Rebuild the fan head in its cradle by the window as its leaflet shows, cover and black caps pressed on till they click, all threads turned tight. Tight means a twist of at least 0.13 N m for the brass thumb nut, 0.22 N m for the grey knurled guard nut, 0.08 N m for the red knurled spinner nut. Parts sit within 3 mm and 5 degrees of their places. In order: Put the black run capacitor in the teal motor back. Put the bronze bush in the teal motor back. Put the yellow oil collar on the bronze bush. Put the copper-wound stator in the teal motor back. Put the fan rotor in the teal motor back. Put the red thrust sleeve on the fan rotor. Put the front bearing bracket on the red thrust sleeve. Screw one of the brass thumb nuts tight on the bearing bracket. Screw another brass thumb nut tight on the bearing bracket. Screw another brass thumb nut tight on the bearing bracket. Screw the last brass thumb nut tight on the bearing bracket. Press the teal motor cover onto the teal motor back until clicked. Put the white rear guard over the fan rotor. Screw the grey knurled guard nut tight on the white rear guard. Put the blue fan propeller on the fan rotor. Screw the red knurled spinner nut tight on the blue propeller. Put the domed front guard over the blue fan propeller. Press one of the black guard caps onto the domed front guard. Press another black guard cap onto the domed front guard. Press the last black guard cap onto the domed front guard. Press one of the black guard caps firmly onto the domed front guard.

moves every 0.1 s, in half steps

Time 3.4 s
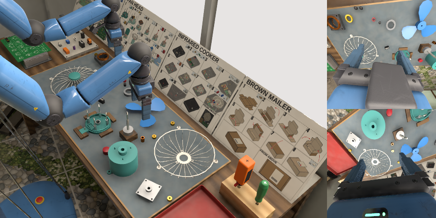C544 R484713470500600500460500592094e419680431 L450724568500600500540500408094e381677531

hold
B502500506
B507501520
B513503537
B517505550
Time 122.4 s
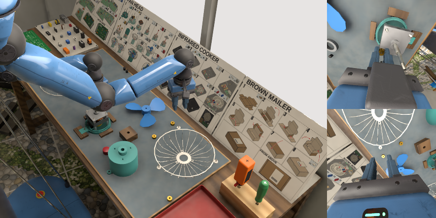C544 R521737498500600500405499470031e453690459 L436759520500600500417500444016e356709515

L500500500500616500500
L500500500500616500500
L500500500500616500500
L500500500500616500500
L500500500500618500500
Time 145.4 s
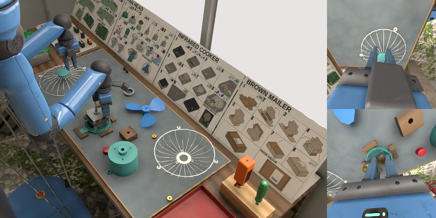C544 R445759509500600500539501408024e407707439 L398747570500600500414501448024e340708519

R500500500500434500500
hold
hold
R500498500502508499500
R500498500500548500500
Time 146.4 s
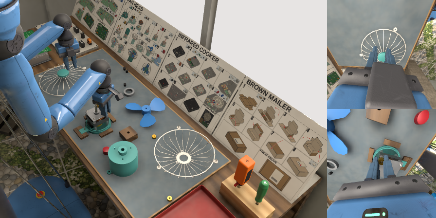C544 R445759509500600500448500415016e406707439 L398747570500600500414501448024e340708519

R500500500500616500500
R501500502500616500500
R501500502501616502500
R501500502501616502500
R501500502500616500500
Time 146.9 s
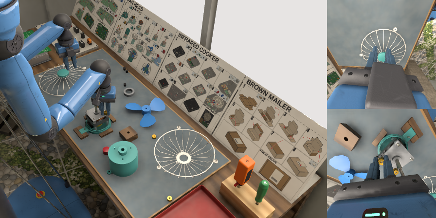C544 R445759509500600500400500509016e406707439 L398747570500600500414501448024e340708519

R501500502500616500500
R501500502501616502500
R501500502501616502500
R501500502501618502500
R501500502501618502500
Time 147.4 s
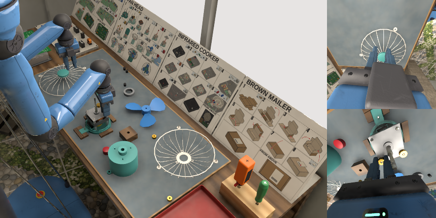C544 R445759509500600500464500593016e406707439 L398747570500600500414501448024e340708519

R501500502501616502500
R501500502500616500500
R503500500500616500500
R503500500501616502500
R503500500500616500500
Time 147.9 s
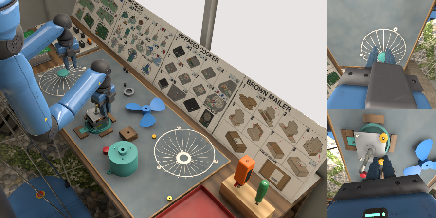C544 R445759509500600500568500573016e407707439 L398747570500600500414501448024e340708519

R503500500500616500500
R502500499500616500500
R502500499500608500510
R502500499500566500508
R502500499500522500500
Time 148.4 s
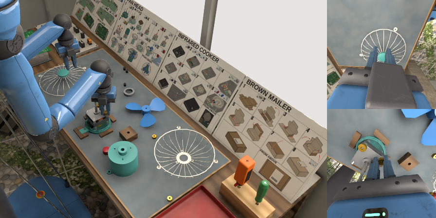C544 R445759509500600500600500498017e406707439 L398747570500600500414501448024e340708519

hold
R500500500500500500500
hold
hold
hold
R500498500500450500500
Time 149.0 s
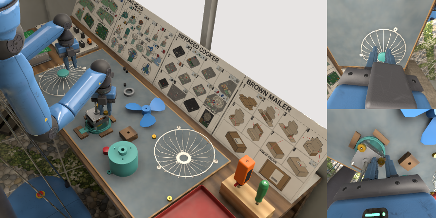C544 R445759509500600500600500502024e407707439 L398747570500600500414500449024e340708519

R500500500500400500500
R500500500500386500500
R500500500500384500500
R500498500500384500500
R500498500500384500500
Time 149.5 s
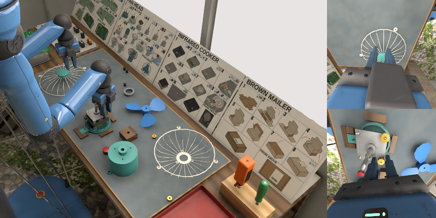C544 R445759509500600500544500590024e407707439 L398747570500600500414500448024e340708519

R500500500500384500500
R499500498500384500500
R500500500500384500500
R500500500502384499500
R500500500502384499500
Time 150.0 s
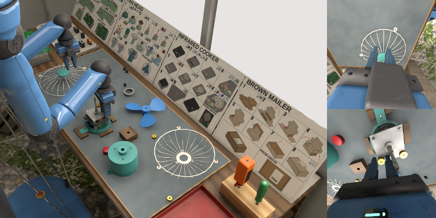C544 R445759509500600501439499579024e407707439 L398747570500600500414500448024e340708519

R499500498500384500500
R500500500499384498500
R500498500499384498500
R500498500500384500500
R500500500500384500500
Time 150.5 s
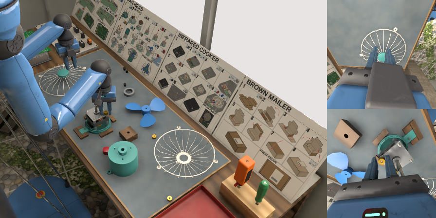C544 R445759509500600501402500480024e407707439 L398747570500600500414500448024e340708519

R500500500500384500500
R500500500500384500500
R500500500502384499500
R500498500502384499500
R499498498499384498500
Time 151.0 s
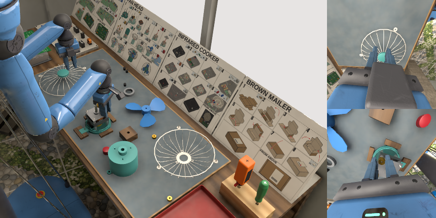C544 R445759509500600501475500403024e407707439 L398747570500600500414500448024e340708519

R500500500499384498500
R500500500500384500500
R500500500500392500476
R500500500500434500500
R500500500500478500500
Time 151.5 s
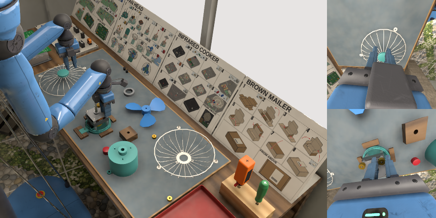C544 R445759509500600500556500417024e407707439 L398747570500600500414500448024e340708519

hold
hold
hold
R500498500500508500500
R500498500500548500500
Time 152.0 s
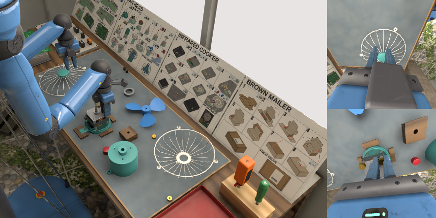C544 R445759509500600500550500413016e407707439 L398747570500600500414500448024e340708519

R500498500500594500500
R500498500500614500500
R500498500500616500500
R498498501500616500500
R498500501500616500500
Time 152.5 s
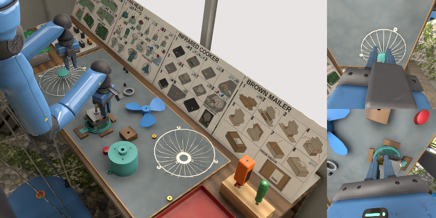C544 R445759509500600500448500415016e407707439 L398747570500600500414500449024e340708519

R498500501500616500500
R498500501500616500500
R500500503501616502500
R500500503501616502500
R501500502500616500500
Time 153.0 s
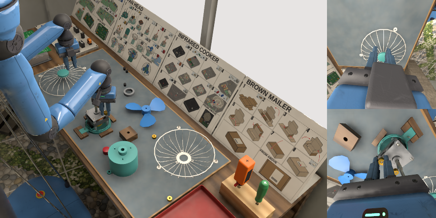C544 R445759509500600500400500509016e407707439 L398747570500600500414501448024e340708519

R501500502500616500500
R501500502500616500500
R501500502500616500500
R501500502500616500500
R501500502500616500500
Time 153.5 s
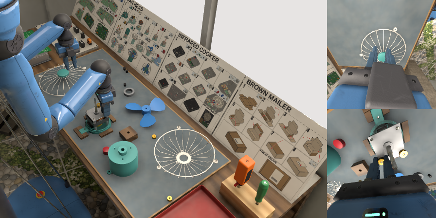C544 R445759509500600500464500593016e407707439 L398747570500600500414501448024e340708519

R501500502500616500500
R501500502500616500500
R501500502500616500500
R500500500500618500500
R500500500500616500500
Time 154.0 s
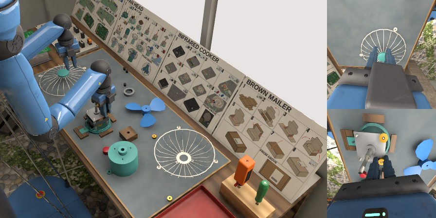C544 R445759509500600500568500573016e407707439 L398747570500600500414501448024e340708519

R500500500500616500500
R500500500500616500500
R500500500500608500510
R500500500500566500508
R500500500500522500500
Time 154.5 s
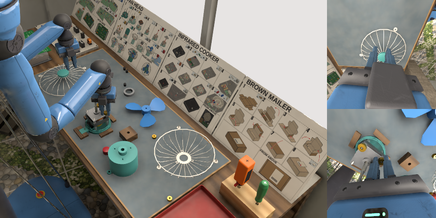C544 R445759509500600500600500498016e406707439 L398747570500600500414501448024e340708519

R500500500500504500500
hold
hold
R500500500500492500500
R500498500500450500500
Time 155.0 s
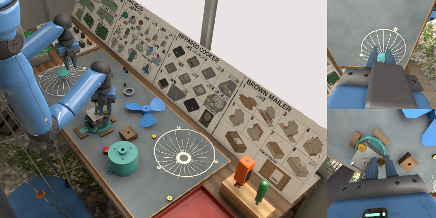C544 R445759509500600500600500505024e407707439 L398747570500600500414500448024e340708519

R500498500500406500500
R500500500500388500500
R500500500500384500500
R500500500500384500500
R500500500500384500500
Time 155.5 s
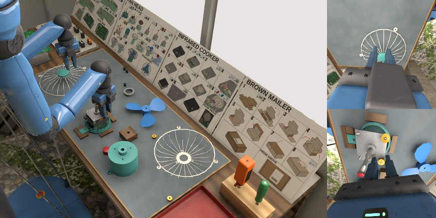C544 R445759509500600500544500590024e407707439 L398747570500600500414500448024e340708519

R500500500500384500500
R500498500500384500500
R500498500500384500500
R500500500500384500500
R500500500500384500500
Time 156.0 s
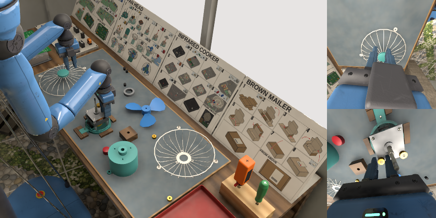C544 R445759509500600500439500579024e407707439 L398747570500600500414500448024e340708519

R500500500502384499500
R500500500502384499500
R499500498500384500500
R499498498499384498500
R500498500499384498500
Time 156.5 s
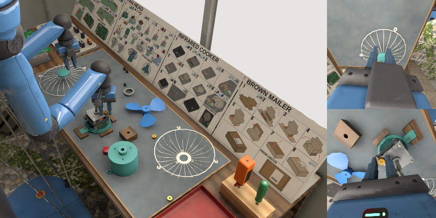C544 R445759509500600500402500480024e406707439 L398747570500600500414500448024e340708519

R500500500500384500500
R500500500500384500500
R500500500500384500500
R500500500502384499500
R502500499502384499500
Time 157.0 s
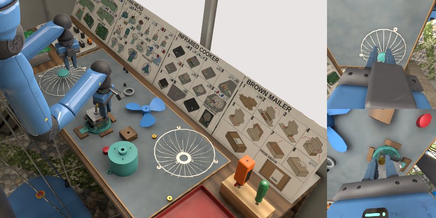C544 R445759509500600501475501403024e407707439 L398747570500600500414500448024e340708519

R500498500499384498500
R500498500499384498500
R500500500500392500500
R500500500500434500500
R500500500500478500500
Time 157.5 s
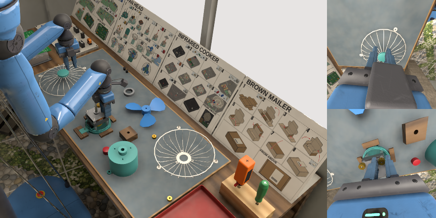C544 R445759509500600500556500417024e407707439 L398747570500600500414500448024e340708519

hold
hold
R499498498500500500476
hold
R500500500
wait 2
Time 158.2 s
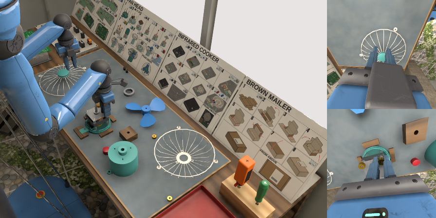C544 R445759509500600500556500417016e407707439 L398747570500600500414501448024e340708519

hold
R500500500500508500500
R500500500500550500500
R500500500500594500500
R500500500500612500500
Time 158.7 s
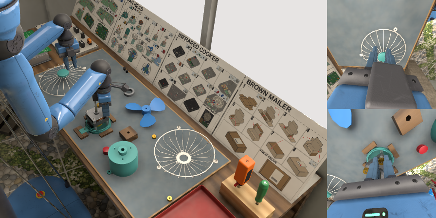C544 R445759509500600500512500401016e407707439 L398747570500600500414501448024e340708519

R500500500500614500500
R500500500500616500500
R500500500500616500500
R500500500500616500500
R500500500500616500500
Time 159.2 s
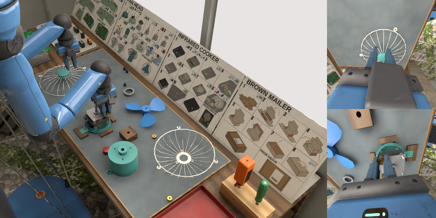C544 R445759509500600500416500445016e407707439 L398747570500600500414501448024e340708519

R500500500500616500500
R501500502500618500500
R501500502500616500500
R501500502500614500500
R501500502500606500500
